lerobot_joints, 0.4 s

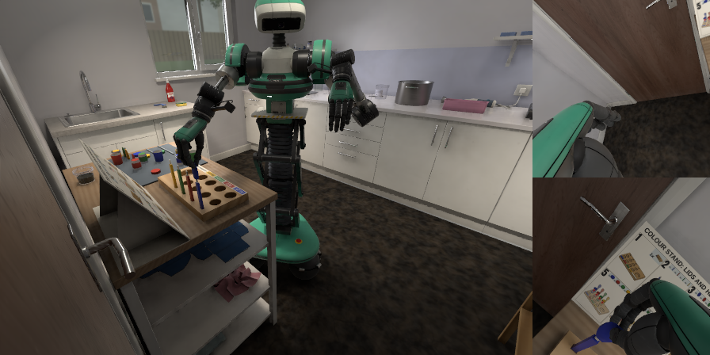R joints 59 13 -43 66 10 -84 54, 664 -148 1052, 5 -3 -100, 90 -42 6, 0, tips 16 40 124, 23 55 125, 6 53 125, -10 43 56, -22 42 51. L joints 19 40 0 132 39 -104 27, 420 267 1128, 0 0 -100, -100 0 0, 96, tips 15 12 123, 21 -106 124, 4 -106 125, -13 -107 122, -28 -104 102. Torso joints 376. Base. Camera 1271 239 1347, -86 -22 -46, -23 97 -3
{"right_j1.pos": 59.3, "right_j2.pos": 13.0, "right_j3.pos": -42.8, "right_j4.pos": 66.3, "right_j5.pos": 10.3, "right_j6.pos": -84.1, "right_j7.pos": 54.2, "right_grip.pos": 0, "right_thumb_x.pos": 15.6, "right_thumb_y.pos": 39.8, "right_thumb_z.pos": 124.2, "right_index_x.pos": 23.4, "right_index_y.pos": 55.3, "right_index_z.pos": 125.1, "right_middle_x.pos": 6.5, "right_middle_y.pos": 52.7, "right_middle_z.pos": 125.4, "right_ring_x.pos": -9.9, "right_ring_y.pos": 43.1, "right_ring_z.pos": 56.1, "right_little_x.pos": -21.8, "right_little_y.pos": 41.7, "right_little_z.pos": 50.7, "left_j1.pos": 18.9, "left_j2.pos": 40.3, "left_j3.pos": 0.4, "left_j4.pos": 132.4, "left_j5.pos": 39.4, "left_j6.pos": -104.0, "left_j7.pos": 26.6, "left_grip.pos": 100, "left_thumb_x.pos": 15.0, "left_thumb_y.pos": 12.0, "left_thumb_z.pos": 123.1, "left_index_x.pos": 21.1, "left_index_y.pos": -105.7, "left_index_z.pos": 124.2, "left_middle_x.pos": 4.0, "left_middle_y.pos": -106.2, "left_middle_z.pos": 125.3, "left_ring_x.pos": -12.6, "left_ring_y.pos": -106.9, "left_ring_z.pos": 121.5, "left_little_x.pos": -28.2, "left_little_y.pos": -104.4, "left_little_z.pos": 102.2, "t1.pos": 376.3, "forward.pos": 0.0, "left.pos": 0.0, "turn_left.pos": 0.0}

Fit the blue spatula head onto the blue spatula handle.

{"right_j1.pos": 58.6, "right_j2.pos": 12.9, "right_j3.pos": -43.0, "right_j4.pos": 65.8, "right_j5.pos": 10.0, "right_j6.pos": -83.2, "right_j7.pos": 54.6, "right_grip.pos": 0, "right_thumb_x.pos": 16.6, "right_thumb_y.pos": 54.0, "right_thumb_z.pos": 119.1, "right_index_x.pos": 22.5, "right_index_y.pos": 48.1, "right_index_z.pos": 122.1, "right_middle_x.pos": 6.0, "right_middle_y.pos": 44.2, "right_middle_z.pos": 121.5, "right_ring_x.pos": -10.0, "right_ring_y.pos": 43.4, "right_ring_z.pos": 56.0, "right_little_x.pos": -21.4, "right_little_y.pos": 41.7, "right_little_z.pos": 50.6, "left_j1.pos": 19.0, "left_j2.pos": 40.3, "left_j3.pos": 0.2, "left_j4.pos": 132.2, "left_j5.pos": 39.3, "left_j6.pos": -104.0, "left_j7.pos": 26.6, "left_grip.pos": 100, "left_thumb_x.pos": 15.0, "left_thumb_y.pos": 12.0, "left_thumb_z.pos": 123.1, "left_index_x.pos": 21.1, "left_index_y.pos": -105.7, "left_index_z.pos": 124.2, "left_middle_x.pos": 4.0, "left_middle_y.pos": -106.2, "left_middle_z.pos": 125.3, "left_ring_x.pos": -12.6, "left_ring_y.pos": -106.9, "left_ring_z.pos": 121.5, "left_little_x.pos": -28.2, "left_little_y.pos": -104.4, "left_little_z.pos": 102.2, "t1.pos": 376.2, "forward.pos": 0.1, "left.pos": -0.1, "turn_left.pos": 0.0}
